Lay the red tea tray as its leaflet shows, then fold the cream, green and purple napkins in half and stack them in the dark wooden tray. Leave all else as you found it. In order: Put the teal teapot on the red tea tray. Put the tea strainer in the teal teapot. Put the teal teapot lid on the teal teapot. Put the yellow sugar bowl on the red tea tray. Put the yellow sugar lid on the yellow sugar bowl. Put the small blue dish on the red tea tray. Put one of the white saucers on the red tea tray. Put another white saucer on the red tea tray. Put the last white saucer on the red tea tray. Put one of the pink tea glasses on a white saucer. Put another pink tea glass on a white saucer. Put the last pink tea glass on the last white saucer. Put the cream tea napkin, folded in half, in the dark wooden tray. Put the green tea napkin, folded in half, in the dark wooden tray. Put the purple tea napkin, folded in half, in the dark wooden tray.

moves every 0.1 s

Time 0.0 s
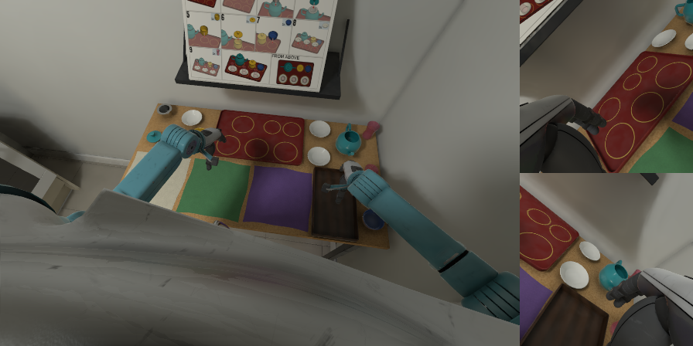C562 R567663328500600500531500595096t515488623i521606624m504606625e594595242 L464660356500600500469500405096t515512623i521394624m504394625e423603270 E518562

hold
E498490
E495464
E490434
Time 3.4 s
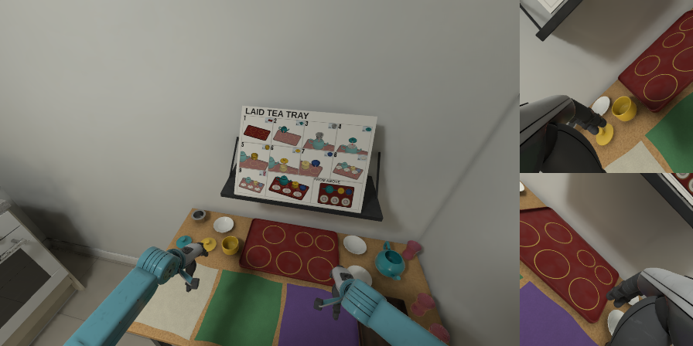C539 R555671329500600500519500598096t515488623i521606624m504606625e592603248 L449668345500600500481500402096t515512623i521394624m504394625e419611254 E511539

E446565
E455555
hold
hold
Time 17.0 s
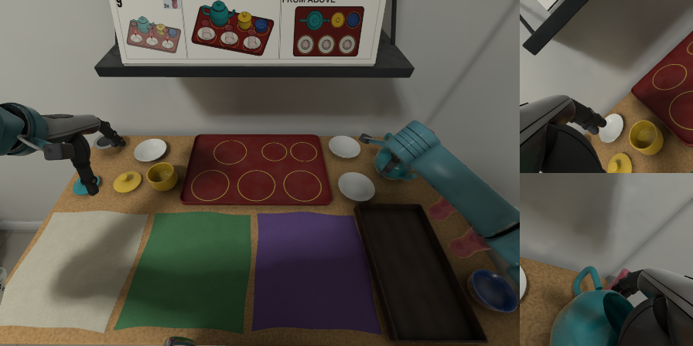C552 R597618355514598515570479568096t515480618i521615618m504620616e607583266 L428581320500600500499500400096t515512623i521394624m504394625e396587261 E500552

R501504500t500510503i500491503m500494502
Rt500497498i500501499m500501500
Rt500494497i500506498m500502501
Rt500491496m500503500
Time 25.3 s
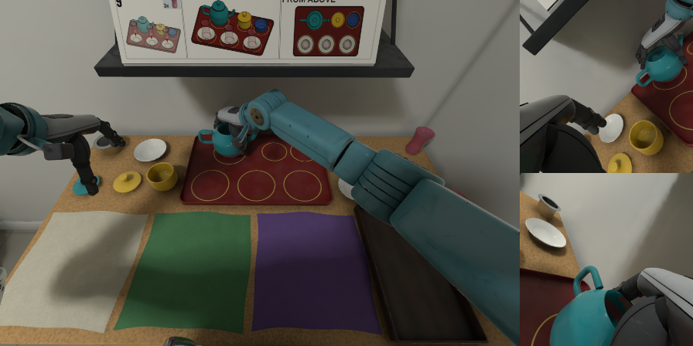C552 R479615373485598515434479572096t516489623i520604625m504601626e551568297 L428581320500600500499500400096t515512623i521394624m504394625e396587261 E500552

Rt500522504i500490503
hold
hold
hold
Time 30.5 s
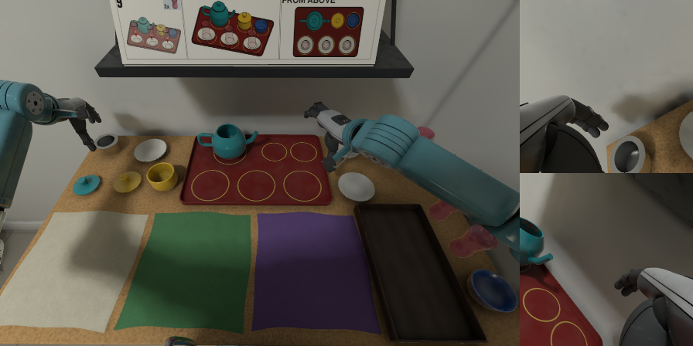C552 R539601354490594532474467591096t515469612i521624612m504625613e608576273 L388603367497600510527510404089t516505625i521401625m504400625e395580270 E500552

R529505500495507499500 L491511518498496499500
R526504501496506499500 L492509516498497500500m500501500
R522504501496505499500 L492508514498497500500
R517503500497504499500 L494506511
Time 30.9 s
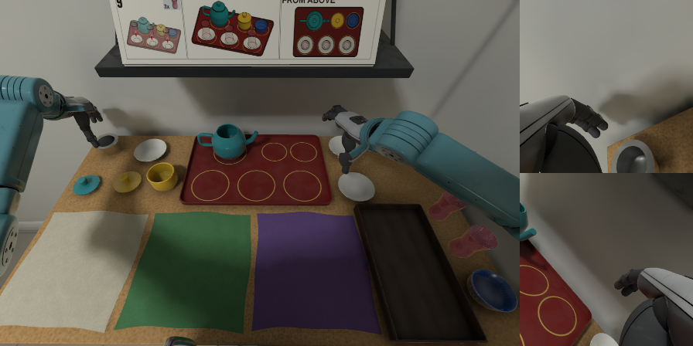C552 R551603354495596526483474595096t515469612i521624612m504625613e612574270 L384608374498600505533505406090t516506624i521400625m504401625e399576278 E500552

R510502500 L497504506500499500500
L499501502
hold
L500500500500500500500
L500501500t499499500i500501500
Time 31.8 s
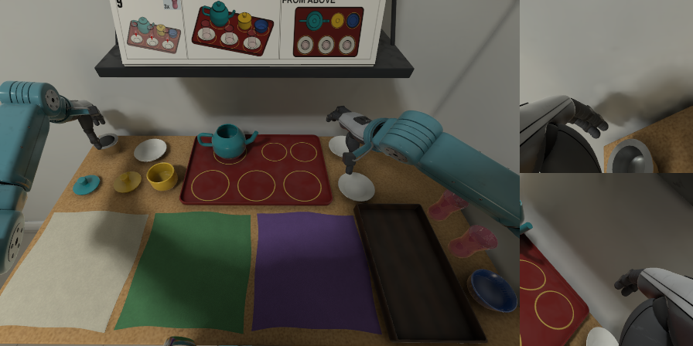C552 R553603354495597525484474595096t515469612i521624612m505625613e613573270 L384612376498600505533505406088t515505624i521402625m504402625e401576279 E500552

L501513502
L500513502m500501500
L500512501
L500511500499500500500m500501500
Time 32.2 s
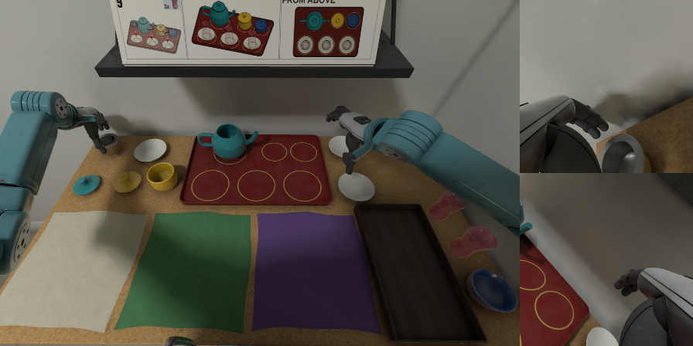C552 R553603354495597525484474595096t515469612i521624612m505625613e613573270 L384618376498600505533505406086t515504624i521403625m504402625e402577280 E500552

L500508501
L500506501
L501504501
L500502500
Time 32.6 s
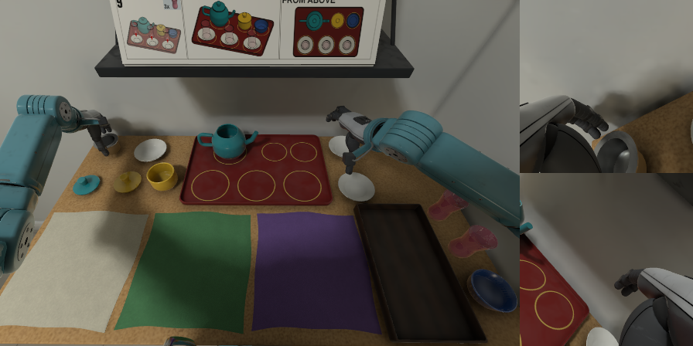C552 R553603354495597525484474595096t515469612i521624612m504625613e613573270 L384620377498600504533505406086t515504624i521403625m504403625e403577280 E500552

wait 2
Lt500496500i500504500m500503500
Lt500490500i500510500m500509500
Lt500487500i500513500m500512500
Lt500487500i500513500m500512500
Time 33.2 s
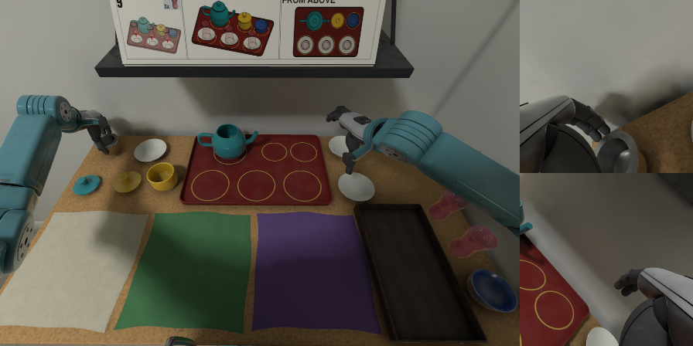C552 R553603354495597525484474595096t515469612i521624612m504625613e613573270 L384620377498600504533505406069t515495624i521412625m504411625e403577280 E500552

Lt500495500i500506500m500505500
Lt500499500i500501500m500499500
Lt500493500i500504500m500501500
Lt501487500i500507500m500503500
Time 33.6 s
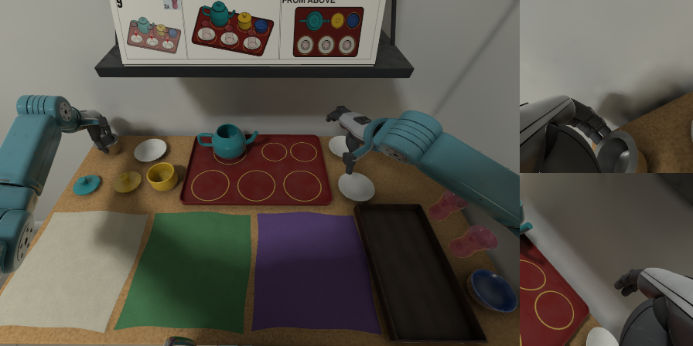C552 R553603354495597525484474595096t515469612i521624612m505625613e613573270 L384620377498600504533505406064t515493624i521415625m504414625e403577280 E500552

Lt501485500i500509500m500504500
Li500509500
Lt500488499i499512499m500506499
hold
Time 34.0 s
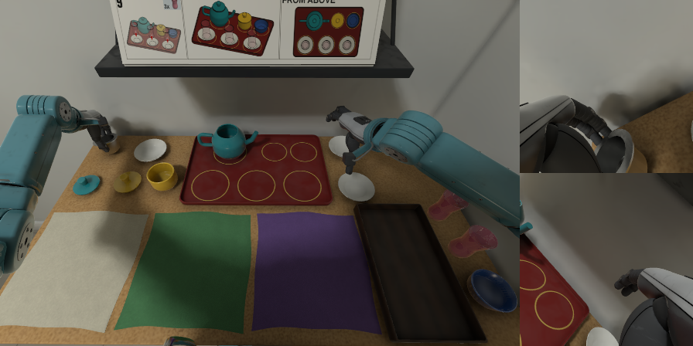C552 R553603354495597525484474595096t515469612i521624612m505625613e613573270 L384620377498600504533505406056t515487625i521416625m504416625e403577280 E500552

hold
hold
L500494499502500501500
L501488498504500501500
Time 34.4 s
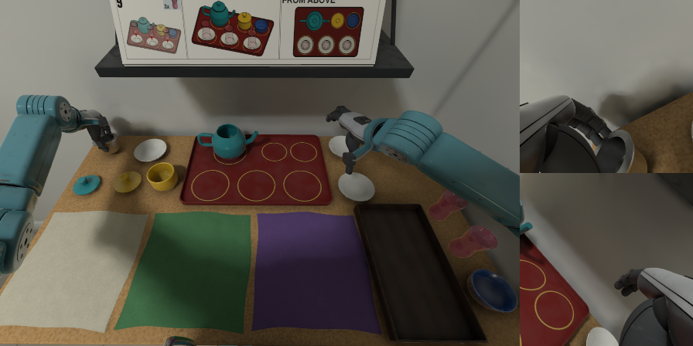C552 R553603354495597525484474595096t515469612i521624612m505625613e613573270 L384619377498600505533506406055t515488624i521417625m504417625e402577279 E500552

L502483497505500501500
L505480497506500502500
L511479495508501503500
L519479493509503503500
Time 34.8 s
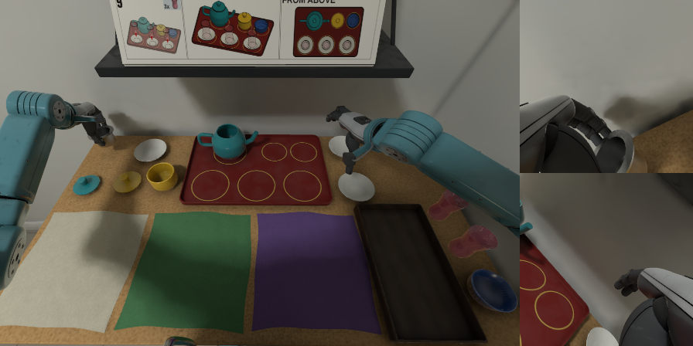C552 R553603354495597525484474595096t515469612i521624612m504625613e613573270 L385612376495599513533514407055t515488624i521417625m504417625e400581274 E500552

L526480492509504503500
L530481492510505503500
L533482492510505502500
L534484492508505502500
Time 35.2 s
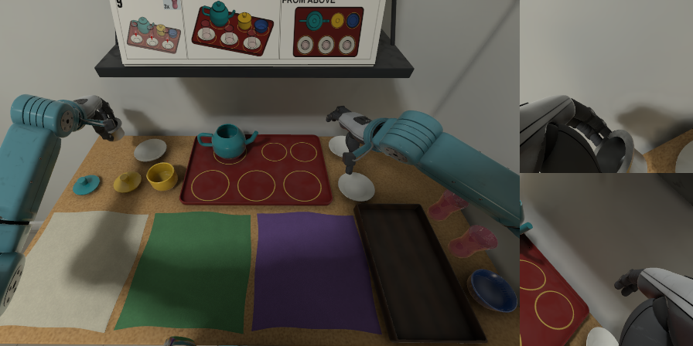C552 R553603354495597525484474595096t515469612i521624612m505625613e613573270 L398602372492595530525531408055t515488624i521417625m504418625e399587267 E500552

L536489495506505502500
L538494499503505501500
L538496500501504500500
L539497501501504500500
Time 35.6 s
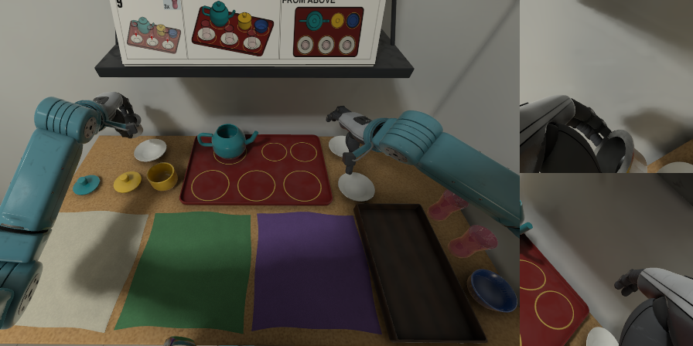C552 R553603354495597525484474595096t515469612i521624612m504625613e613573270 L414598371493593536518537409055t515488624i521417625m504418625e404590267 E500552

L539498501501504500500
L538498501500504500500
L538497501500504500500
L539497501501504500500
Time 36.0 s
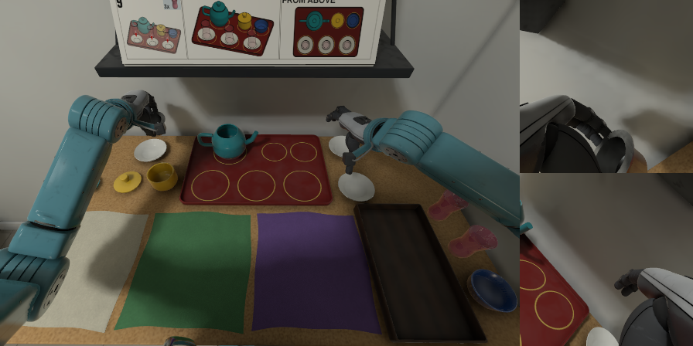C552 R553603354495597525484474595096t515469612i521624612m505625613e613573270 L431597372494593537513538408055t515488624i521417625m504418625e412593270 E500552

L539497500501504500500
L539498500501504500500e516501508
L538498501501504500500
L538498501500504500500
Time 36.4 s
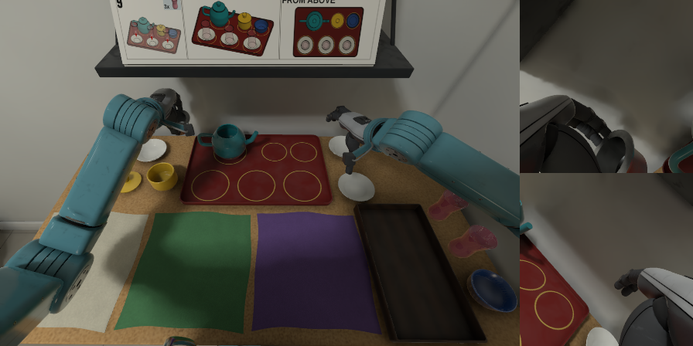C552 R553603354495597525484474595096t515469612i521624612m505625613e613573270 L448596372497592539507539408055t515488624i521417625m504418625e419593273 E500552

L537499501500504500500
L535500501500503501500
L532501501499503501500
L530501501e512496510
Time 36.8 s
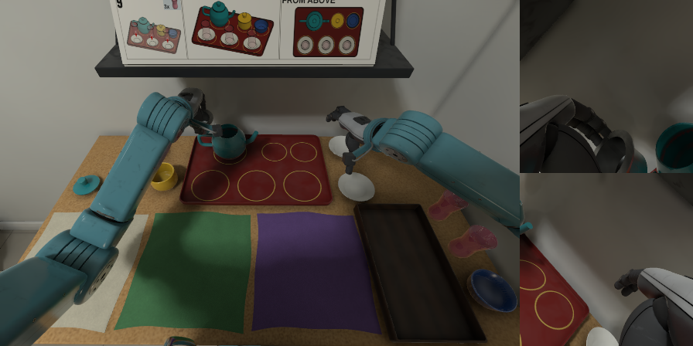C552 R553603354495597525484474595096t515469612i521624612m505625613e613574270 L464596372497592538502539408055t515488624i521417625m504418625e428593277 E500552

L527501501500502500500e504492511
L523501501500502501500e500491511
L519500501500502501500e500490510
L516501500e503493507
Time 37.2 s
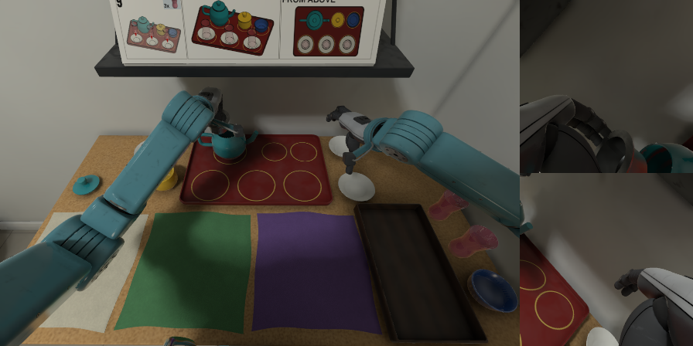C552 R553603354495597525484474595096t515469612i521624612m504625613e613573270 L473596373497592539500539408055t515488624i521417625m504418625e429590281 E500552

L513501500499501500500e504495505
R500500500 L510500500e502496505
L506500500500501500500
hold
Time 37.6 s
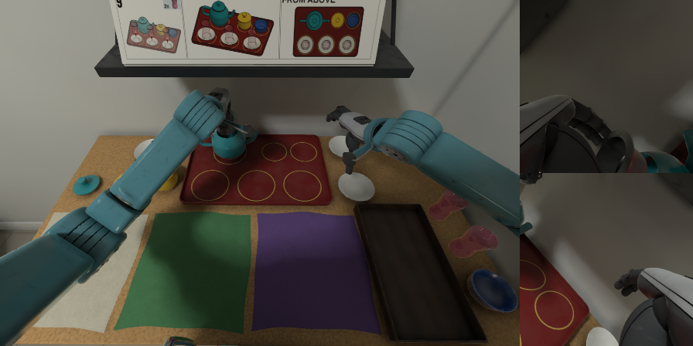C552 R553603354495597525484474595096t515469612i521624612m505625613e613573270 L478597373497593538498538407055t515488624i521417625m504418625e431588283 E500552

hold
hold
hold
L500502501499500500500
L500504501498500500500
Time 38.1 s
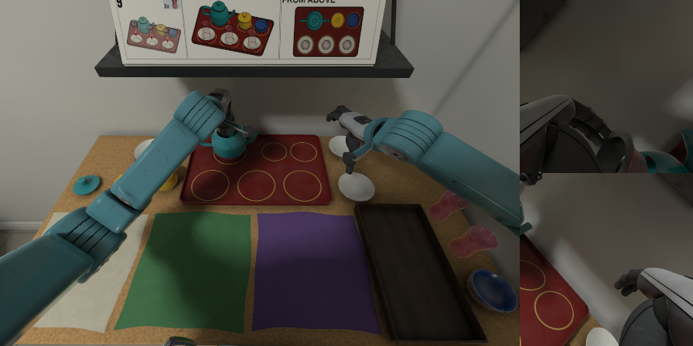C552 R553603354495597525484474595096t515469612i521624612m505625613e613573270 L478597373497593537498537407055t515488624i521417625m504418625e431588283 E500552

L500504502497500500500e499496503
L500505502497500500500e496495504
L499505501497500500500e495495504
L500505501e496495504
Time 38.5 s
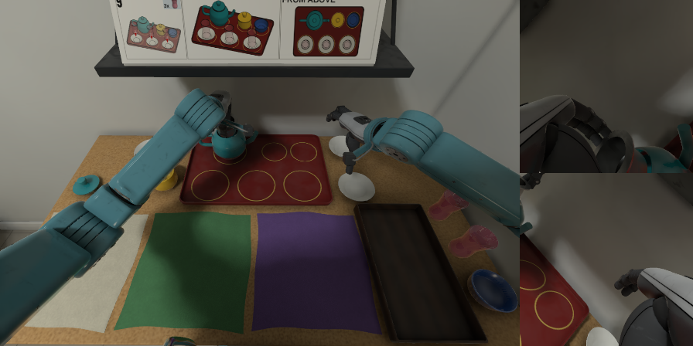C552 R553603354495597525484474595096t515469612i521624612m505625613e613573270 L478599373497594533498533406055t515488624i521417625m504418625e430586285 E500552

L500504501498500499500
L500505501497500499500
L499504501497500500500
L500503501
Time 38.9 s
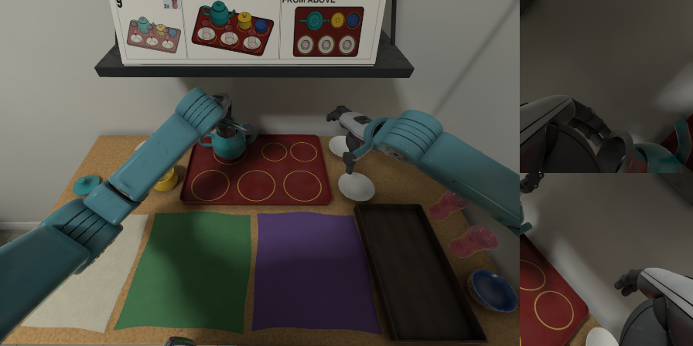C552 R553603354495597525484474595096t515469612i521624612m504625613e613573270 L478602373498595530498530404055t515488624i521417625m504418625e429585286 E500552

L500502501499500500500
hold
hold
Lt501488499m500503500
Lt501491499i500508499
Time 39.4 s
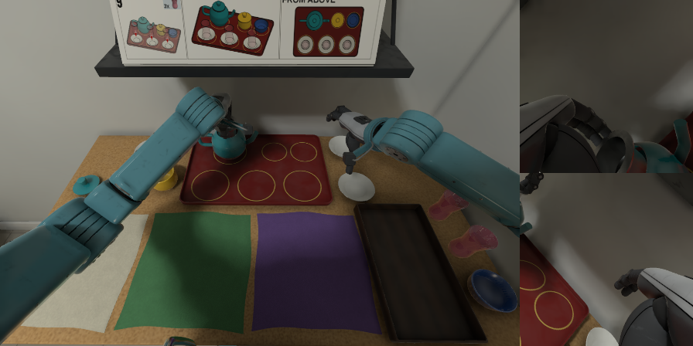C552 R553603354495597525484474595096t515469612i521624612m504625613e613573270 L478602374498596529498529404055t515488624i521417625m504417625e430585286 E500552

L500500499t500497500i500503500m500501500
L500501499t500501500i500499500m500499500
L500502499t500501500
L500502499t500499500
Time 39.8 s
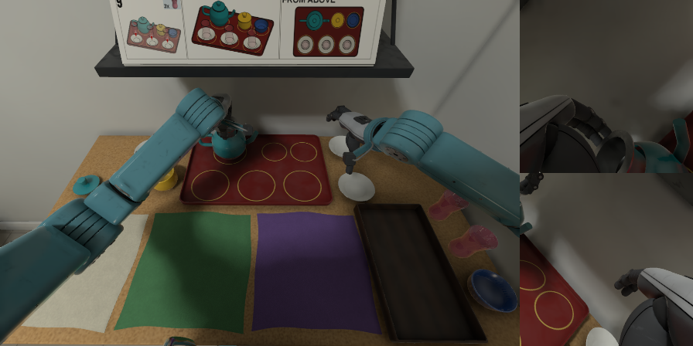C552 R553603354495597525484474595096t515469612i521624612m505625613e613573270 L478602373498596529498529404059t515490624i521416625m504416625e430585286 E500552

L500502499t500500501i500499500m500499500
L500502499t500502500i500498500m500497500
Lt500506500i500494500m500495500
L500501499t500504500i500497500m500497500
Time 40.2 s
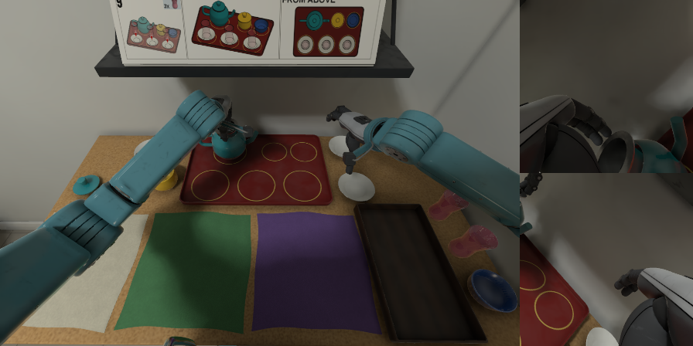C552 R553603354495597525484474595096t515469612i521624612m505625613e613573270 L478603373498596529498529404064t515492625i521413625m504413625e430586285 E500552

L500502499t500505500i500496500m500496500
L500502499
L500502499t501504500i500497500m500496500
L500501499i500497500
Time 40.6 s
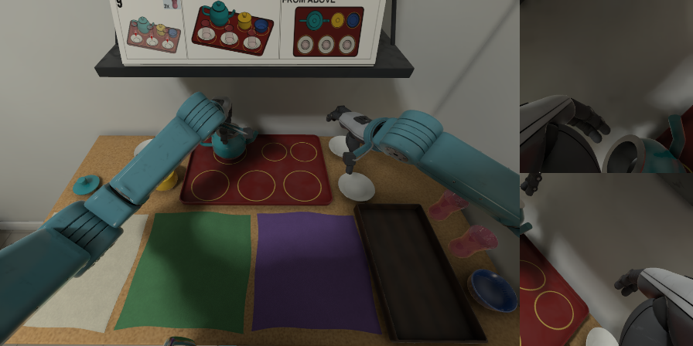C552 R553603354495597525484474595096t515469612i521624612m505625613e613573270 L478604373498596529498529404073t515497625i521409625m504409625e429586285 E500552

L500501499t500503500i500497500m500497500
L500501499
hold
hold
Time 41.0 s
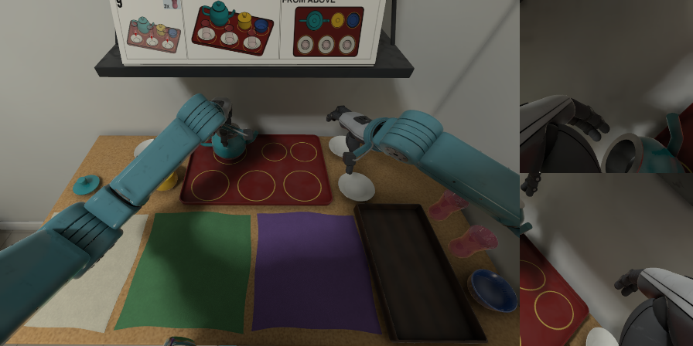C552 R553603354495597525484474595096t515469612i521624612m504625613e613573270 L478604372498596529498529404078t515500625i521406625m504407625e429586285 E500552

L499496495502500500500
L498492489505499499500t500501500i500501500
L494489483506499498500t500499500
L488489478505499498500t500498500i500502500m501502500
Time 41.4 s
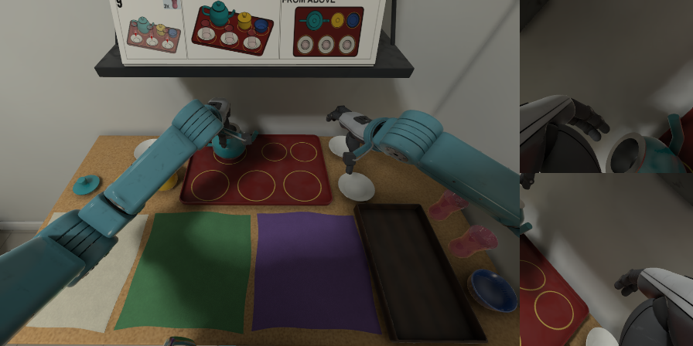C552 R553603354495597525484474595096t515469612i521624612m505625613e613573270 L478602369499594534499534406079t515501625i521407625m504407625e426589281 E500552

L481490474503498499500i500502500m501501500
L474492472501496500500t500494501i500505501m500503500
L466495474500496500500t500497500i500502500m500503500e470502482
L459497477498496500500i500502500m500501500
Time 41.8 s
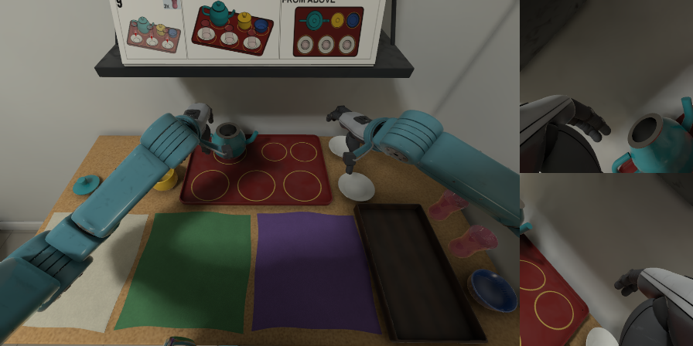C552 R553603354495597525484474595096t515469612i521624612m504625613e613573270 L466597357499593538504538407071t515496625i521411626m504409625e415592274 E500552

L454500483497496500500t500502499m500502500
L452502488497496500500t500498500i500504500m500505500
L451503490497496500500t500496500i500504500
L450503490497495500500i500504500m500505500
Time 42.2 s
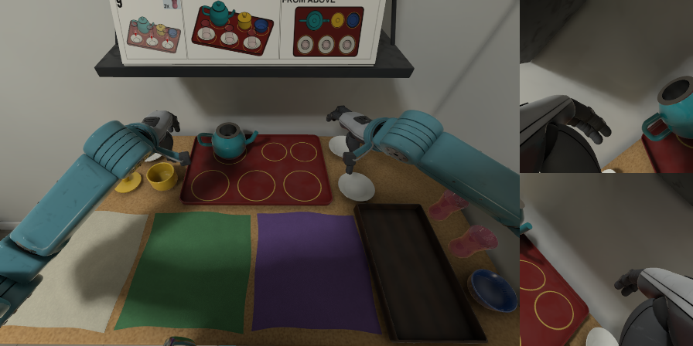C552 R553603354495597525484474595096t515469612i521624612m504625613e613573270 L446598350497594534509534406066t515494625i521414626m504414625e401590264 E500552

L451504490497495500500t500496500i500504500m500505500e467485477
L451504490497496500500t500497500i500505500m500505500
L451503491497496500500t500497500i500505500m500504500
L451503491497496500500t500496500i500505500m500505500
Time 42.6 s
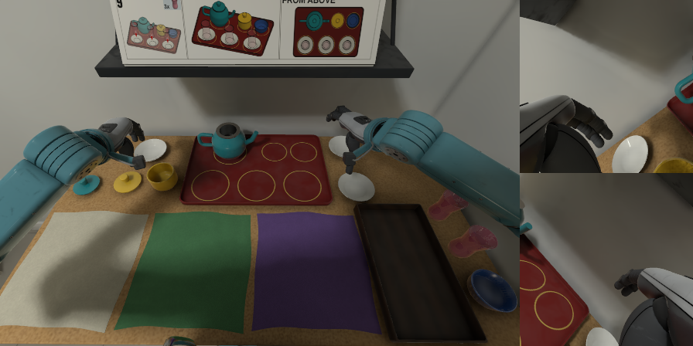C552 R553603354495597525484474595096t515469612i521624612m504625613e613573270 L424600346495595530516530406056t515490625i521419626m504419625e387583253 E500552

L451505491497496500500t500496500
L452509491498496500500t500496500i500503500m500503500
L455513492498497500500t500496500
L458515493498498499500t500496500i500502500m500502500
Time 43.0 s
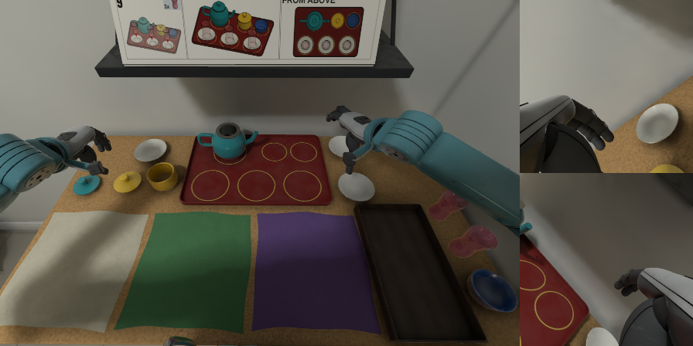C552 R553603354495597525484474595096t515469612i521624612m504625613e613573270 L404603342494596526521527406048t515486625i521423626m504423625e377574243 E500552

L462516494498498499500t500499500m500501500
L466515494498498500500t500496499i500504499m500502499
L470513495498498500500t500498500i500501500m500501500e492486490
L474511496t500497500i500502500m500501500
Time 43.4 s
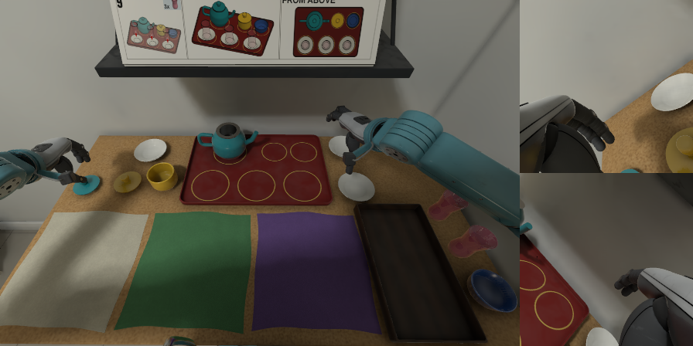C552 R553603354495597525484474595096t515469612i521624612m504625613e613573270 L390609340494597523523524406042t515482624i521426625m504425625e373568236 E500552

L478509496499499500500t500494500i500504500m500503500
L482508497499499500500t500498500i500501500m500501500
L490505498t500501500i500499500
Lt500502500
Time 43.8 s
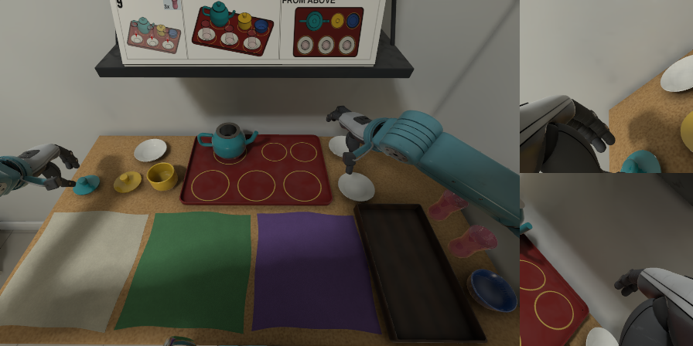C552 R553603354495597525484474595096t515469612i521624612m504625613e613573270 L381613339494597522524522406036t515479624i521428625m504427625e372565234 E500552

hold
Li500499500
L500500501
L499503501
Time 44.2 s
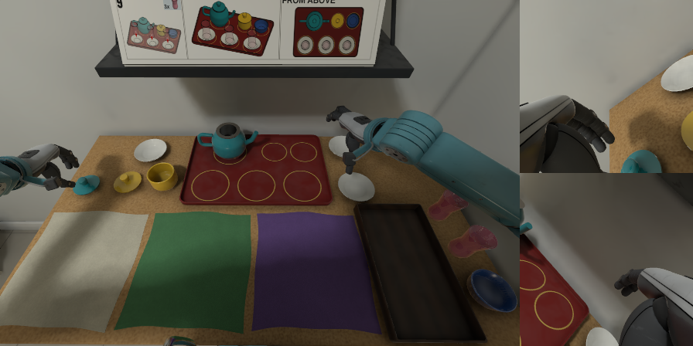C552 R553603354495597525484474595096t515469612i521624612m505625613e613573270 L381613339494597522524523406039t515480624i521426625m504426625e372565234 E500552

L499507502t500499500
L500509503i500501500
L500510504i500501500
L499511503t500496500i500503500m500501500
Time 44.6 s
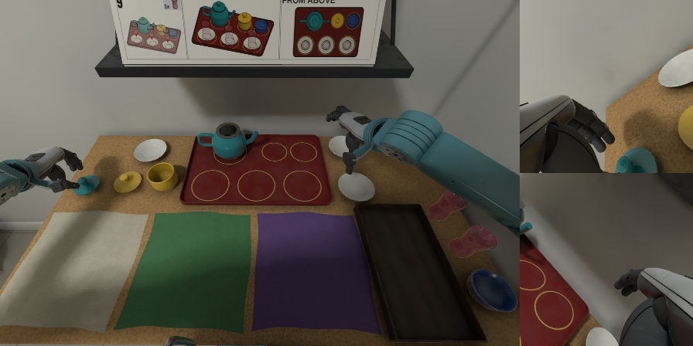C552 R553603354495597525484474595096t515469612i521624612m505625613e613573270 L381617340494597522524523406038t515479624i521427625m504426625e373568235 E500552

L499511503t500499500i500501500
L499510503t500496500i500502500
L499508503t500501500i500499500
L499507502i500499500
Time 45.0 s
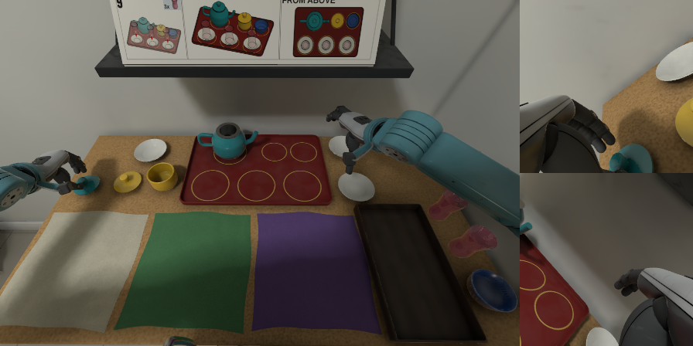C552 R553603354495597525484474595096t515469612i521624612m505625613e613573270 L380621341494597522524523406035t515477624i521428625m504427625e374571236 E500552

L500506502i500499500
L500503501
L500501500
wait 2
Lt500494500i500505500m500505500
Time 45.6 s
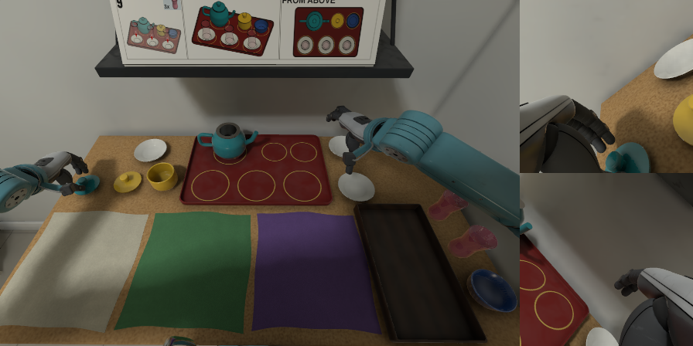C552 R553603354495597525484474595096t515469612i521624612m505625613e613573270 L380622342494597522524523406036t515478624i521427625m504427625e375572237 E500552

Lt500489500i500511500m500511500
Lt500488500i500512500m500512500
Lt500500499i500500499m500499500
Lt500495499i500503499m500500499
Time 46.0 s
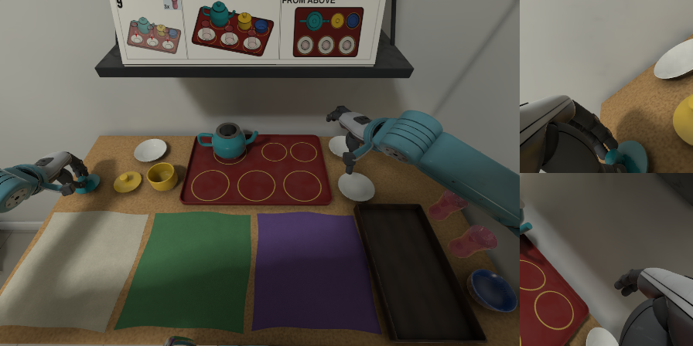C552 R553603354495597525484474595096t515469612i521624612m505625613e613573270 L380622342494597522524523406018t515470625i521437626m504437625e375572237 E500552

Lt501491497i500505498m500501499
Lt501490498i500507499m500504499
Lt501493499i500505499
Lt500494499
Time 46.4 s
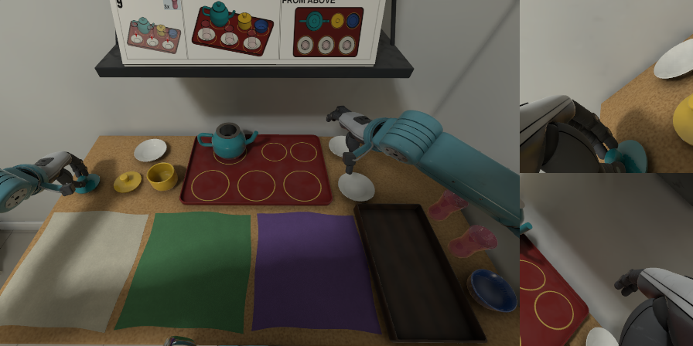C552 R553603354495597525484474595096t515469612i521624612m504625613e613573270 L380622342494597522524523406015t515467624i522437625m504437624e375572237 E500552

Lt500493498i499506498m500502500
hold
Lt501492497i499507498
Lm500502499
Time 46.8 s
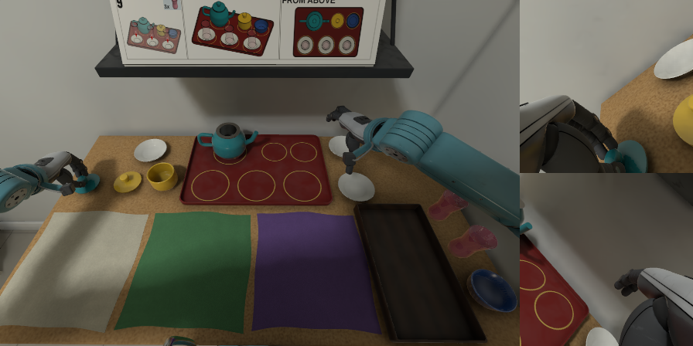C552 R553603354495597525484474595096t515469612i521624612m505625613e613573270 L380622342494597522524523406014t515467624i521437625m504438625e375572237 E500552

Lt501492498
hold
L500498500
L500494500
L500488501
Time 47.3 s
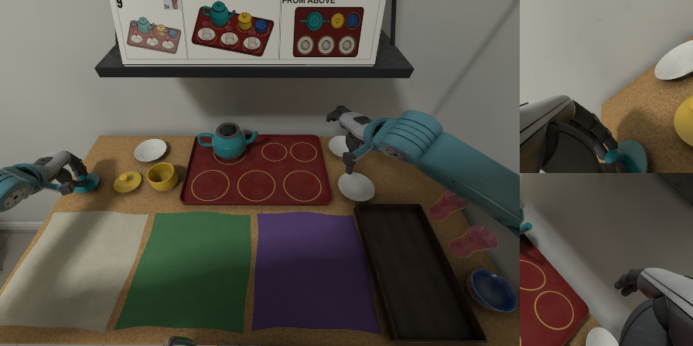C552 R553603354495597525484474595096t515469612i521624612m505625613e613573270 L380622342494597522524523406014t515467624i521438625m504438624e375572237 E500552

L502484501
L506482503
L510481506501501500500
L514482509502502501500
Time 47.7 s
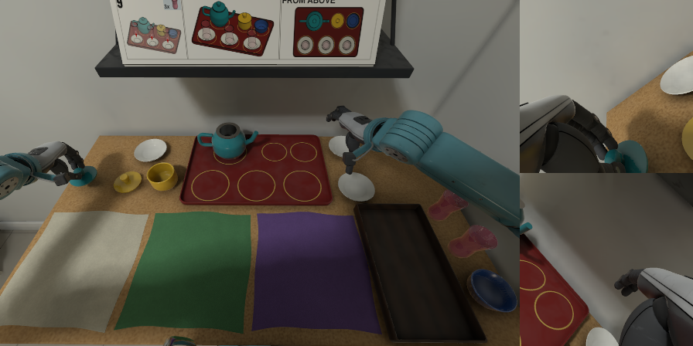C552 R553603354495597525484474595096t515469612i521624612m505625613e613573270 L382614343494597523524523406014t515467624i521438625m504438624e374569238 E500552

L516485509502502501500
L517488509502502500500
L515489509502502500500
L513491508502502500500
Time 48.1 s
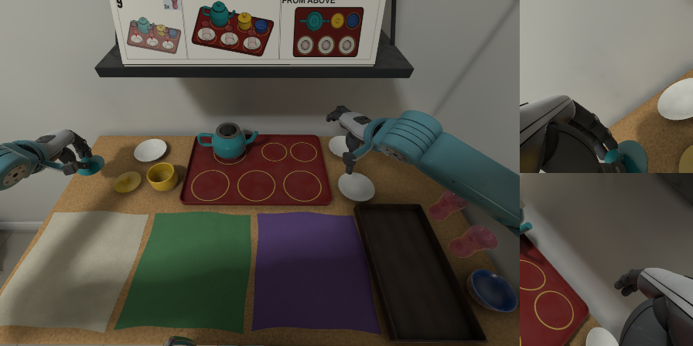C552 R553603354495597525484474595096t515469612i521624612m504625613e613573270 L389608347494597526521526406014t515467624i521438625m504438624e375571242 E500552

L510492506
L507494504501501500500
hold
L501500500
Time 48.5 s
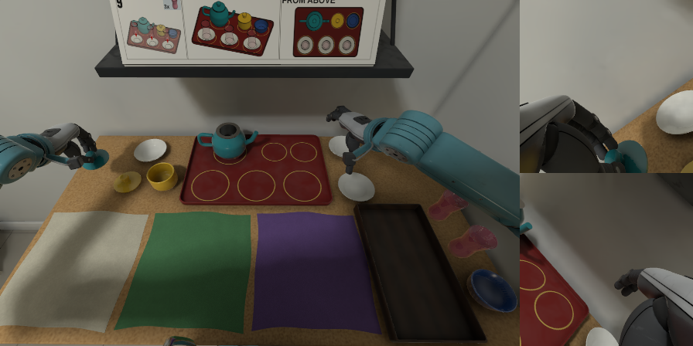C552 R553603354495597525484474595096t515469612i521624612m505625613e613573270 L393606349495596527519528406014t515467624i521438625m504438624e376572244 E500552

hold
hold
L508499503
L517497505501501500500
L524495508502502501500
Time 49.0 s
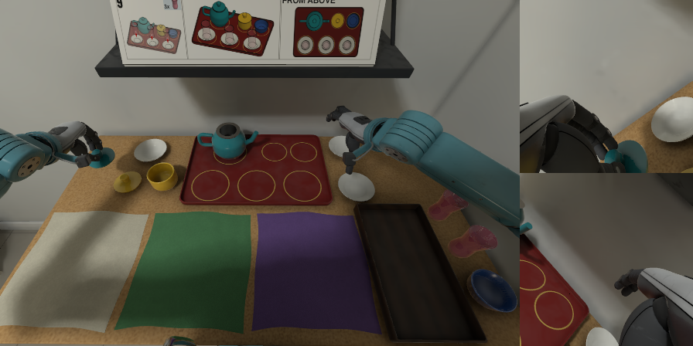C552 R553603354495597525484474595096t515469612i521624612m505625613e613573270 L397605350495596528518529406014t515467624i521438625m504438624e378574245 E500552

L527495509502502501500
L532495511502503500500
L536494512503503500500
L539493513503503500500
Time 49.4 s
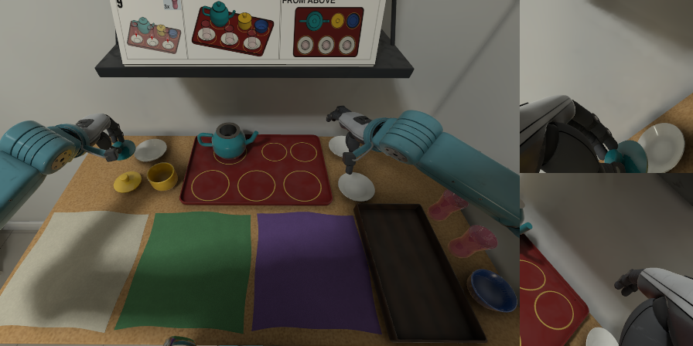C552 R553603354495597525484474595096t515469612i521624612m504625613e613573270 L412602355495595532515532406014t515467624i521438625m504438624e384580252 E500552

L540493513503503501500
L540493513503503501500
L540493513503503500500e521508522
L540494513502503500500
